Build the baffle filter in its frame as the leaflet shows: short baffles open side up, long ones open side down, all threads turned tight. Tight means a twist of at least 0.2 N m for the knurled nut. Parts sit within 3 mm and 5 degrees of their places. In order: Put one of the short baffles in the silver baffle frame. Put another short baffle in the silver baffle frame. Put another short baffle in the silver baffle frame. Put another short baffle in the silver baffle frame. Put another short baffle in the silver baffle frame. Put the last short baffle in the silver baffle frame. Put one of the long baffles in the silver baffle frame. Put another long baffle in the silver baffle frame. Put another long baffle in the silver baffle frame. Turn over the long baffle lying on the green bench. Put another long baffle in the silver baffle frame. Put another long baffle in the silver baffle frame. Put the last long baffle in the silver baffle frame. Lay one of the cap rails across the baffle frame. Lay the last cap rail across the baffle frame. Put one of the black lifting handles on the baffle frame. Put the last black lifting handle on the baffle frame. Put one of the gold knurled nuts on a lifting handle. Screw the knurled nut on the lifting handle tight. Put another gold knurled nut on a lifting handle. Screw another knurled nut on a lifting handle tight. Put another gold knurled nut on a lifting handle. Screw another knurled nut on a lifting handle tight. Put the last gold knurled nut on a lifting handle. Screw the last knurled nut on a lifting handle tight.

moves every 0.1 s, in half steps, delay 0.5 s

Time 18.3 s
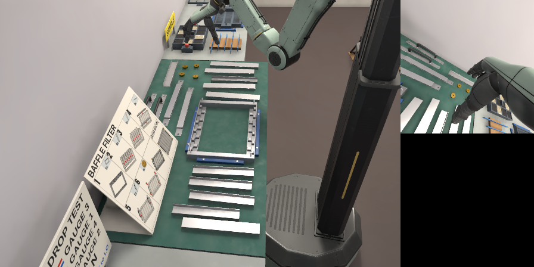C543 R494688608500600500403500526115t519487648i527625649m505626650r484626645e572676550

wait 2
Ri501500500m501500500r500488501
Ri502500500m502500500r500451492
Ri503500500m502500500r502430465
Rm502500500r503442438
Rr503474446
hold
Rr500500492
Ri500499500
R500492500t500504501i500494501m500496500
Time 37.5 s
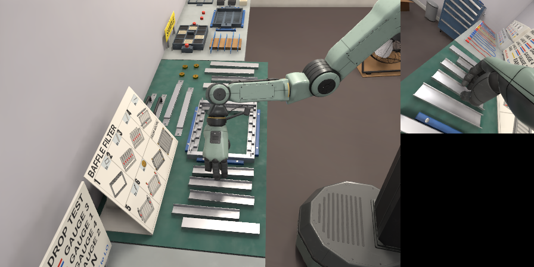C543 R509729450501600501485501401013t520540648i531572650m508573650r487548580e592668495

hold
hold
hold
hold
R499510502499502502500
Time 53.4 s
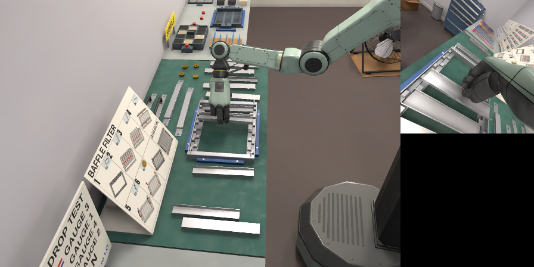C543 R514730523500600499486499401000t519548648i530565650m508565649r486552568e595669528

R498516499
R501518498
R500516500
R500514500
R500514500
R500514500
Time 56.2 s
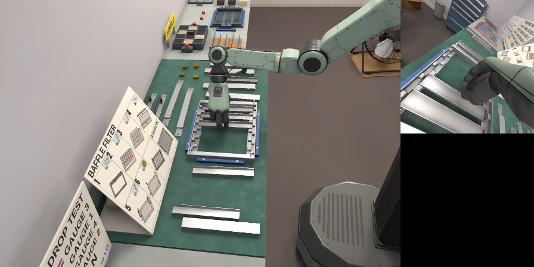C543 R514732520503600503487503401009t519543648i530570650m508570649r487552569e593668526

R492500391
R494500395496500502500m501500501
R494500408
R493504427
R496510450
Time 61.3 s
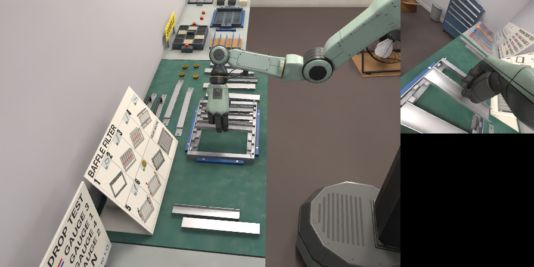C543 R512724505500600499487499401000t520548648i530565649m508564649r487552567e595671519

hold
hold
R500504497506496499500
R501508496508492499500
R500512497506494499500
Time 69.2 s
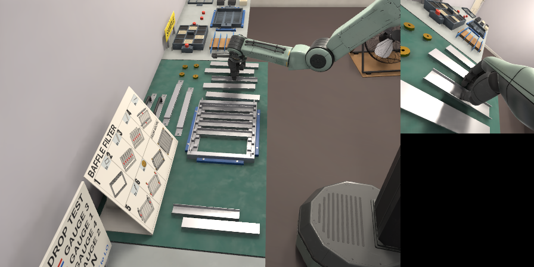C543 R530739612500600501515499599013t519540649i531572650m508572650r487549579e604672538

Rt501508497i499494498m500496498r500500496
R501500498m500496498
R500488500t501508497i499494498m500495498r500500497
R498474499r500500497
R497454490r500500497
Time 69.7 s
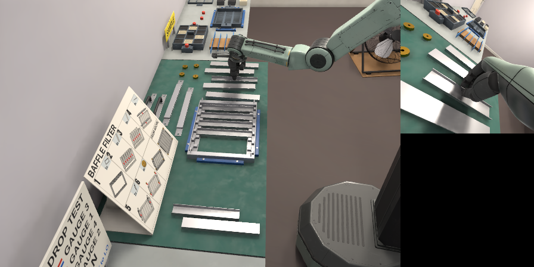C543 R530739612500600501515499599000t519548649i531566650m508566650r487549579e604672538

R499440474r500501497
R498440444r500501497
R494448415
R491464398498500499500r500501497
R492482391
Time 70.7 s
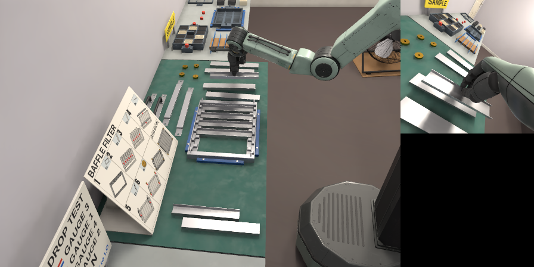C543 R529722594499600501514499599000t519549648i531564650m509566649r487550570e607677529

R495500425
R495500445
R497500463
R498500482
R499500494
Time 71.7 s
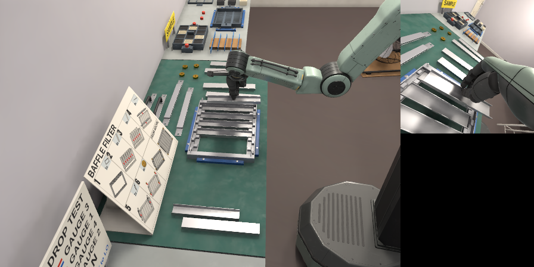C543 R526721550500600501515499599000t519549648i531564650m509565649r487551567e609681511

hold
B500500501
B500500504
B500500509
B500500515
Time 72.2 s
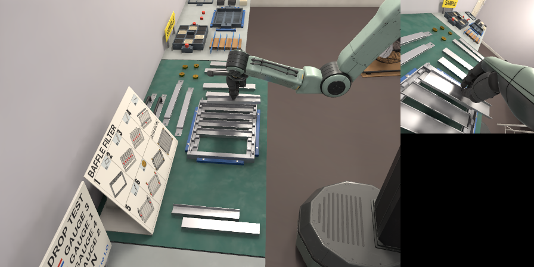C543 R526721550500600500514500599000t519549648i531564650m509565649r487551567e610681511

B500500519
B500500523
B500500528
B500500533
R500500497 B500500537
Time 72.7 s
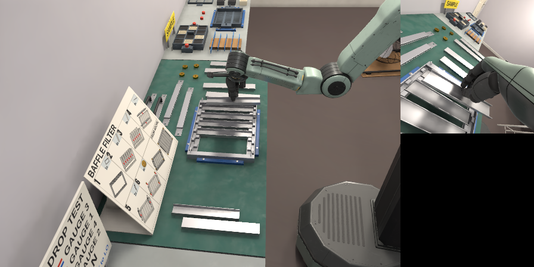C543 R525721547500600500512500599000t519549648i531564650m509565649r487551567e609681510

B500500540
B500500544
B500500548
B500500551
B500500554
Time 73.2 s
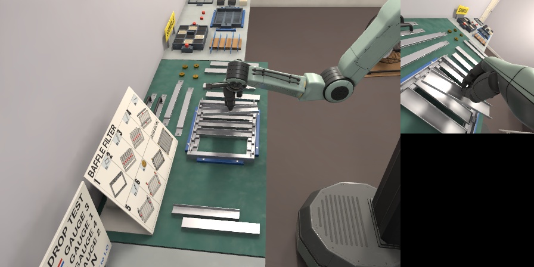C543 R521721530500600500501500600000t519549648i531564650m509565649r487551567e609681503

B500500557
B500500560
B500500562
R501498498 B500500564
B500500566
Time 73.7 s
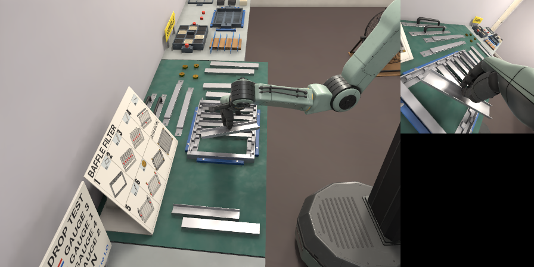C543 R518721501500600500483500599000t519549648i531564650m509565649r487551567e610681491

B500500567
B500500568
B500500569
B500500569
B500500569
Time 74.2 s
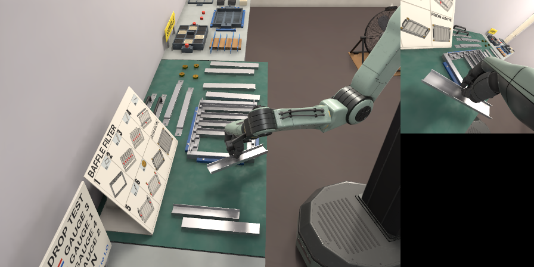C543 R523721462500600500460500592000t519549648i531564650m509565649r487551567e614681475

B500500569
B500500568
B500500567
B500500566
B500500565
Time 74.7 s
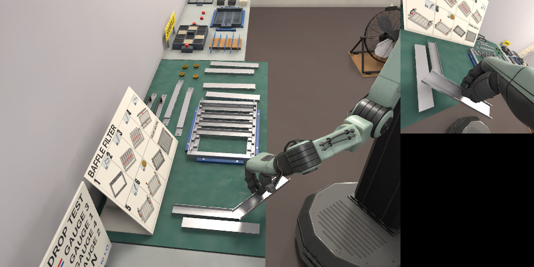C543 R539721422500600500437500578000t519549648i531564650m509565649r487551567e623681459

B500500563
B500500561
B500500558
B500500555
R499500502 B500500552
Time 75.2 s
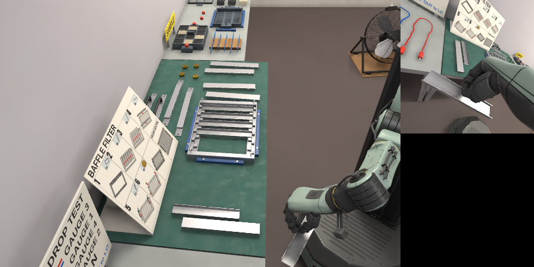C543 R564721388500600500419500559000t519549648i531564650m509565649r487551567e636681445

B500500549
B500500545
B500500541
B500500538
B500500534
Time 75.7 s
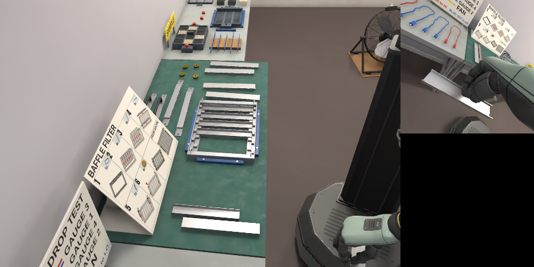C543 R593721365500600500408500539000t519549648i531564650m509565649r487551567e650681437

B500500529
B500500524
R497500500 B500500520
B500500516
R497498500 B500500511
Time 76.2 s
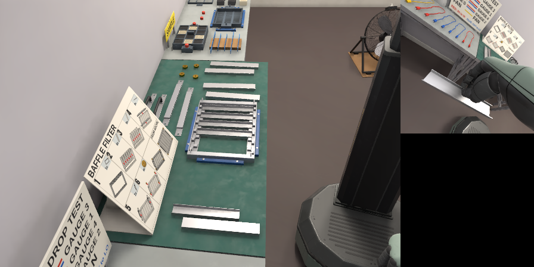C543 R616721353500600500403500523000t519549648i531564650m509565649r487551567e662681433

B500500506
B502500502
B508500500
B519500500
B530500500
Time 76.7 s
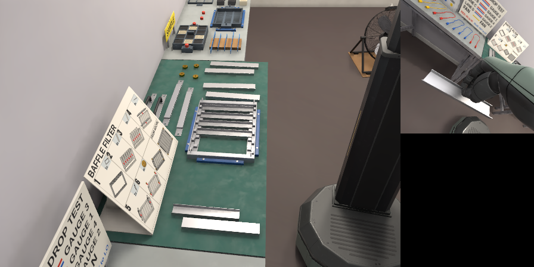C543 R628722348500600500401500515000t519549648i531564650m509565649r487551567e668681432

B540500499
B547500499
B552500500
B555500500
B556500500
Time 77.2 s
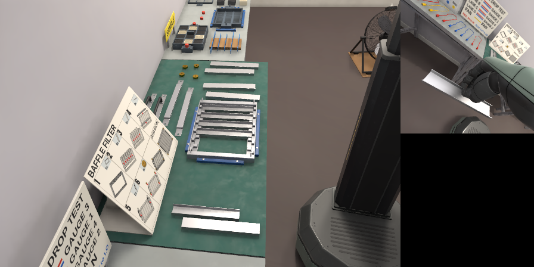C543 R628721343500600499401500514000t519549648i531564650m509565649r487551567e668681428

B554500501
B549500501
B543500500
B535500500
B525500500
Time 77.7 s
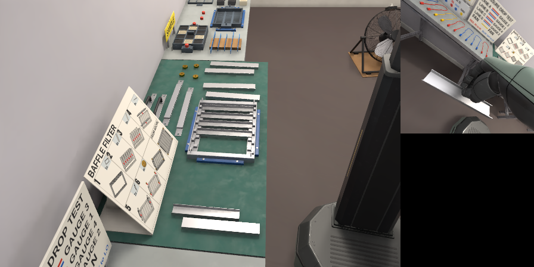C543 R620721316500600500401500515000t519549648i531564650m509565649r487551567e661681402

B514500500
B504500499
B499500496
B499500491
B500500486
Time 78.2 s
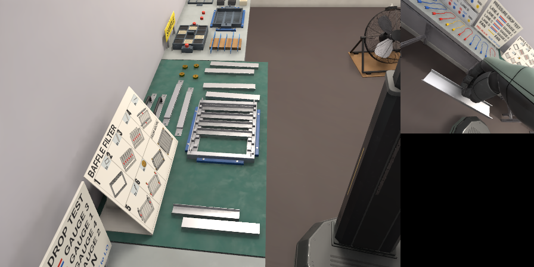C543 R614722292500600500401500514000t519549648i531564650m509565649r487551567e654681377

B500500482
B500500477
B500500472
R499498504 B500500468
B500500465
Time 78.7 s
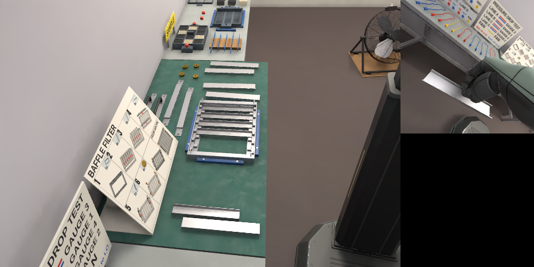C543 R611721292500600500401500516000t519549648i531564650m509565649r487551567e652681374

B500500461
R498500499 B500500456
B500500452
B500500449
B500500447
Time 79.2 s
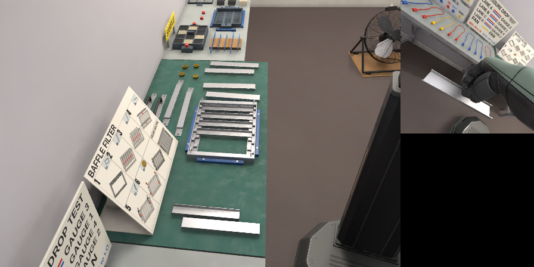C543 R595721298500600500404500526000t519549648i531564650m509565649r487551567e646681376

B500500444
B500500441
B500500438
B500500436
R499498502 B500500435
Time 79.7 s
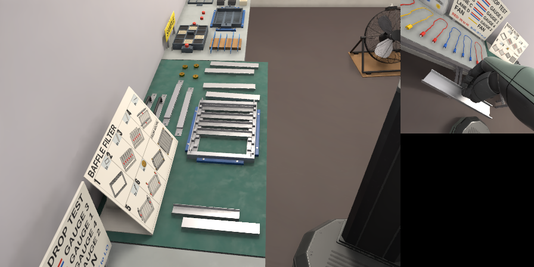C543 R570721313500600500410500543000t519549648i531564650m509565649r487551567e634681380

B500500433
B500500432
B500500432
B500500431
B500500431
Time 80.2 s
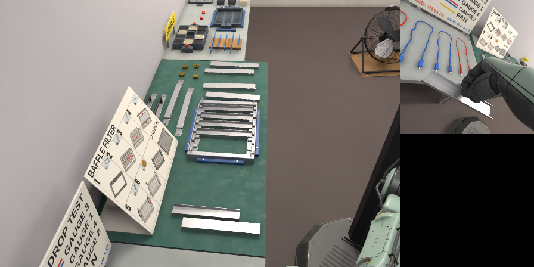C543 R541721338500600500423500563000t519549648i531564650m509565649r487551567e620681389

B500500431
B500500431
B500500432
B500500434
B500500435
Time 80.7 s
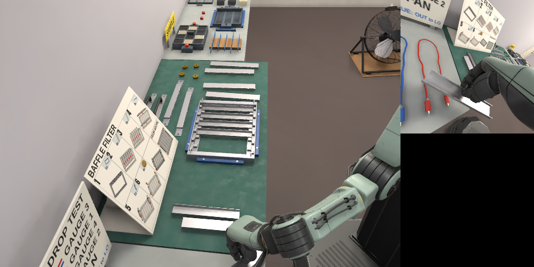C543 R518721375500600500442500582000t519549648i531564650m509565649r487551567e607681402

B500500437
B500500439
B500500441
B500500444
B500500447
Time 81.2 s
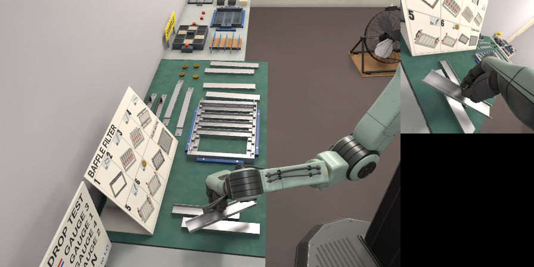C543 R505721415500600500466500594000t519549648i531564650m509565649r487551567e598681418

R501500498 B500500450
B500500453
B500500457
B500500461
B500500465
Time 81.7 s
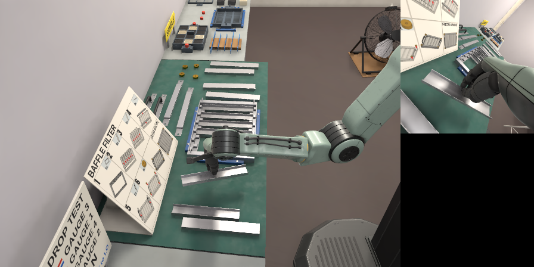C543 R503721452500600500488500599000t519549648i531564650m509565649r487551567e594681434

B500500469
B500500474
B500500478
R500498497 B500500483
B500500487
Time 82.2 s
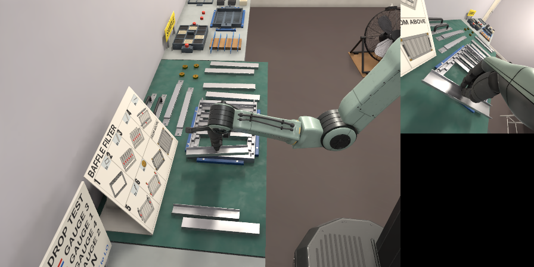C543 R506721479500600500505500600000t519549648i531564650m509566649r487551567e593681446

B500500492
hold
hold
hold
R493510495500498500500
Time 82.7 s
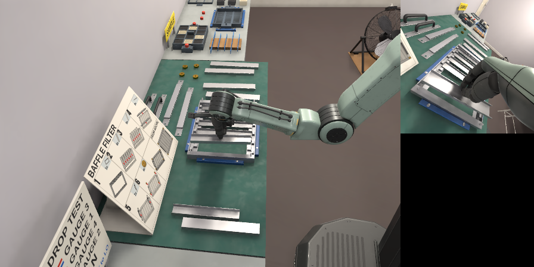C543 R510721492500600500514500599000t519549648i531564650m509565649r487551567e594681453

R487520494
R489522495500498500500
R495518497
R500510497
hold
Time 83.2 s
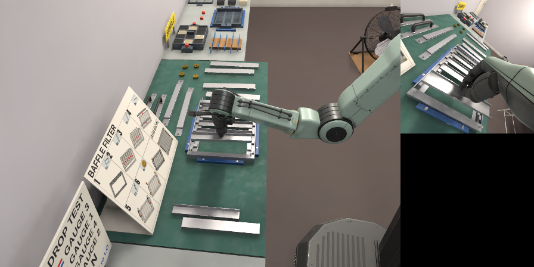C543 R510722494500600500515500599000t519549648i531564650m509566649r487551567e594681454

R500500500
hold
R500500503
hold
hold
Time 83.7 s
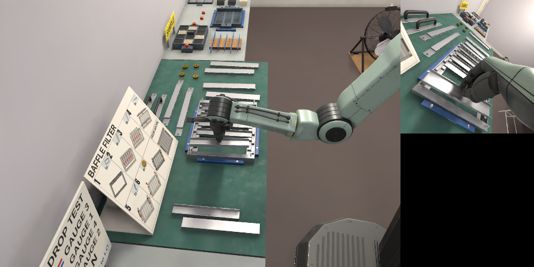C543 R508726492500600500513500599000t519549648i531564650m509565649r487551567e593681454

hold
R508502499498506499500
R514508498497510500500
R511516498497508500500
R504524501
R502526501
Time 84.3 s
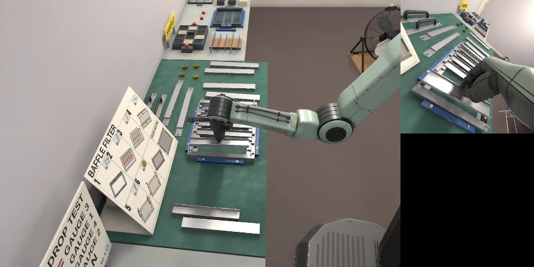C543 R508726493500600500513500599000t519549648i531564650m509565649r487551567e594681454

R500524500
R500518500
R500514500
R500514500
R500512500
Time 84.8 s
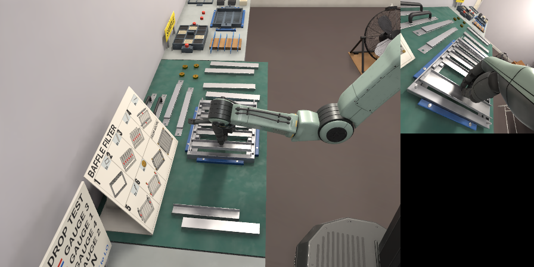C543 R511731493500600498519502598000t519549648i531564650m509566649r487551567e594681454

R500512500
R501514498
R501510498
R500508500
R500508500
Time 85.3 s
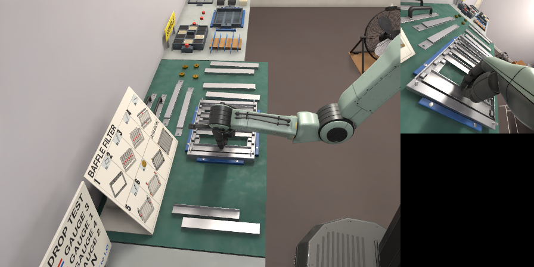C543 R510736493500600498519502598000t519549648i531564650m509565649r487551567e594682454

hold
hold
hold
hold
R500494500
R500478500
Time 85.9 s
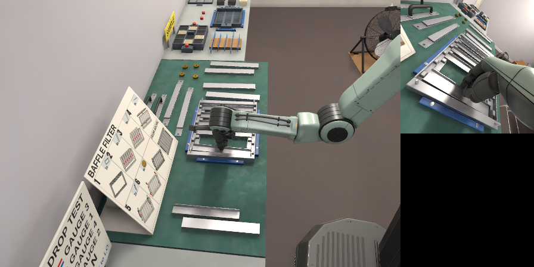C543 R510737492500600498519502598000t519549648i531564650m509566650r487551567e595681454

R500470500
R501474498
R501486498
hold
hold
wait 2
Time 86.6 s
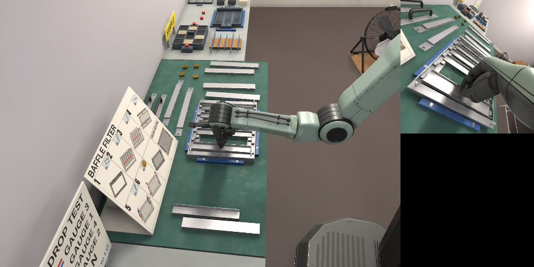C543 R510733492500600498518502598000t519549648i531564650m509566650r487551567e595682454

R499498502501500498500
R499500502501500496500
R498506499
R500514500
R500518500
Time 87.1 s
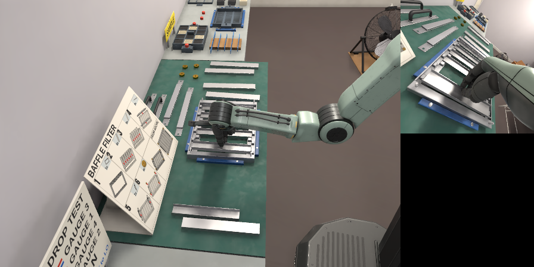C543 R510732492500600498519502598000t519549648i531564650m509566650r487551567e594681454

R500518500
R500518500
R500516500
R502512501
R500506500
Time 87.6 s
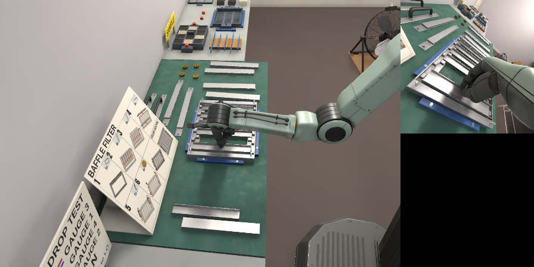C543 R510734492502600499519501598000t519549648i531564650m509566650r487551567e593681454

hold
hold
hold
hold
hold
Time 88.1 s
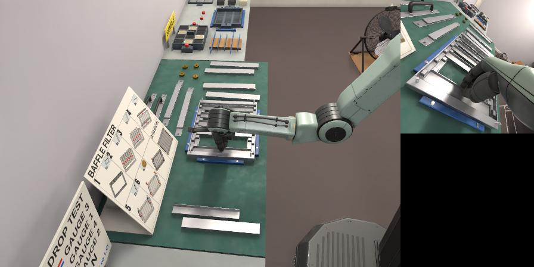C543 R510739492502600499519501598000t519548648i531564650m509565649r487551567e593681454

Rt500504499i500498499m499498499
Rt499500500i500499500m500499500
Rt500499500i500501500m500501500
hold
R500494500t500499500i500501500m500501500
R501484498i500502500m500502500
R498468489t500495500i500505500m500505500r500500501
R494456474t500494500i500507500m500505500r500498506
R484462437500498500500m500504500r500497508
R477476401i499503500r500497508
R473490383502498501500r500499506
R471498379r500500504
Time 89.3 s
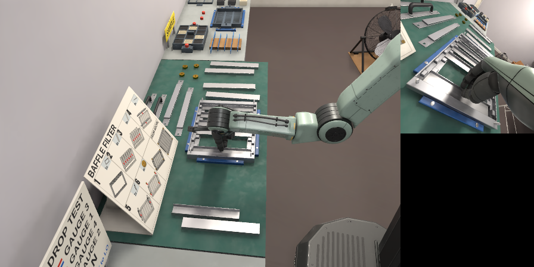C543 R510737492502600499519501598001t519546648i531566650m508567650r487551567e594681454

R473500380500498500500t500499500r500501503
R474500381
R474500381497498500500r500500501
R474500385499496502500
R477500401
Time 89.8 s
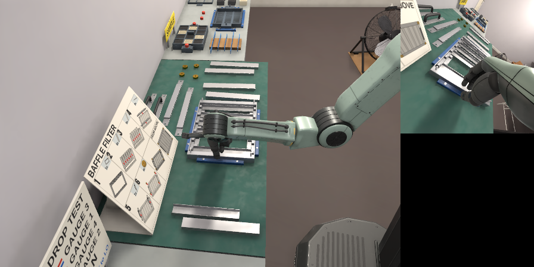C543 R506729472501600500517500598013t519541648i531573650m508573650r487548577e590679446

R483502417
R487510442
R492514467
R496510485
hold
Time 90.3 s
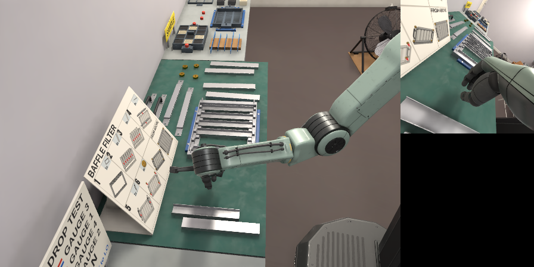C543 R498729439500600501515499599014t519540648i530573650m508573650r487548580e580670431

hold
hold
hold
R500512500500498500500
R500522500
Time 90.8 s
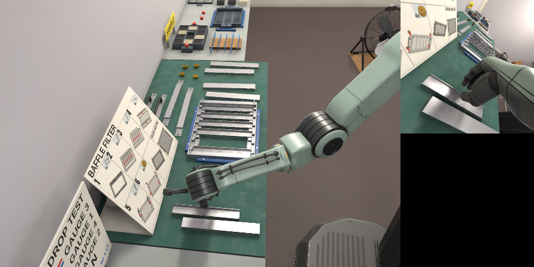C543 R495731425500600500515500599014t519540648i530573650m508573650r487548580e574662423

R500524500
R500522500
R500522500
R500520500
R500512500
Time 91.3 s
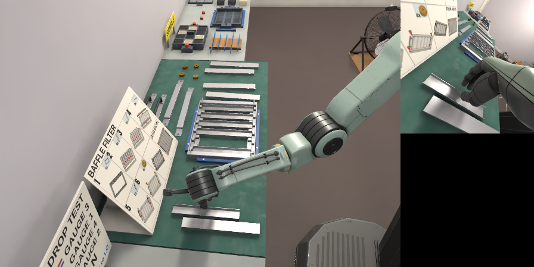C543 R495732424500600500514500599014t519540648i530573650m508573650r487548580e575663423

hold
hold
Ri500498500m500498500
Rt501503500i500495500m500495500
hold
